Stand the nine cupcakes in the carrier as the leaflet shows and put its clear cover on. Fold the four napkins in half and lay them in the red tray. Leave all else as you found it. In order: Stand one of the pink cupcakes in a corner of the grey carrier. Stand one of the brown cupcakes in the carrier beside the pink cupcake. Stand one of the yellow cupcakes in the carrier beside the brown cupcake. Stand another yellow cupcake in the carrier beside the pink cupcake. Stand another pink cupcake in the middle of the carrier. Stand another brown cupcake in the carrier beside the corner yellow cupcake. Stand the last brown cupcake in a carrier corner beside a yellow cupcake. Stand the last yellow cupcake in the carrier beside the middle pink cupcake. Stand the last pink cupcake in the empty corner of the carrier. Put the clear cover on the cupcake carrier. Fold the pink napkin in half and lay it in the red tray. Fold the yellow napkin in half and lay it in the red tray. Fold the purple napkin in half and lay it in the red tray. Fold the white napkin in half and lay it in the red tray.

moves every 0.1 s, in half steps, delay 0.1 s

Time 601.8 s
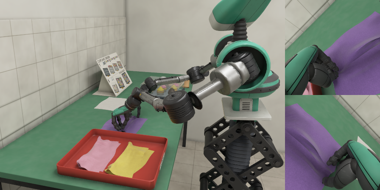C517 R486639600497600498401497510031t515507624i521549625m504557626r487550622l472554609e585586643 L474636554499600502594502466000t515466623i521453624m504456624r487453621l472451609e533575467

Rt502529497i498490496m500494497
Rt503543490i497482491m500490494
Rt504545485i497480489m500487494
Rt503533487m501488496
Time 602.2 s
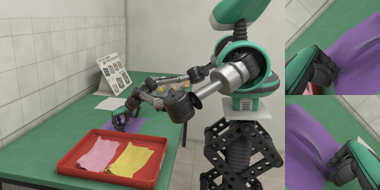C517 R486639600498600498401498510002t516528623i520541622m504549622r487547622l472549609e585587643 L474636554499600502594502466000t515466623i521453624m504456624r487453621l472451609e533575467

Rt504533486i498485491m501491498
Rt504533486m501493499
Rt504534486m499492498
Rt504534485
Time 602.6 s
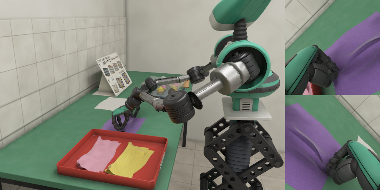C517 R486639600498600498401498510000t516530623i520543623m505544622r487547622l472549609e585587643 L474636554499600502594502466000t515466623i521453624m504456624r487453621l472451609e533575467

R500504500t504535485
Rm500493496
hold
Rt504534484
hold
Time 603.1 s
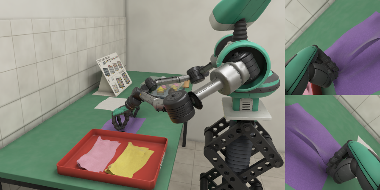C517 R486639600498600498401498510000t516531623i521544623m505543624r487547622l472549609e585587643 L474636554499600502594502466000t515466623i521453624m504456624r487453621l472451609e533575467

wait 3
R500498500 L500498500
R500490500 L500496500
R499482498 L500492500
R499478498 L500492500
R500478500 L500492500
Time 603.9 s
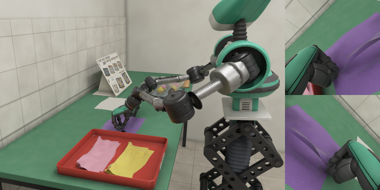C517 R486637600498600498401498510000t516531623i521544623m505543624r487547622l472549609e585586643 L474635554499600502594502466000t515466623i521453624m504456624r487453621l472451609e533574466

R501480502 L500492500
R501478502 L500490500
R500476500 L502486499
R500468500 L502474499
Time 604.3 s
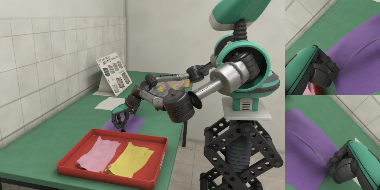C517 R486633600498600498401498510000t516531623i521544623m505543624r487547622l472549609e585585644 L474633554499600502594502466000t515465623i521453624m504456624r487453621l472451609e533574466

R502458499 L503460498
R504446500e494478513 L502448496
R504440500 L503440498
R504436500 L503438498
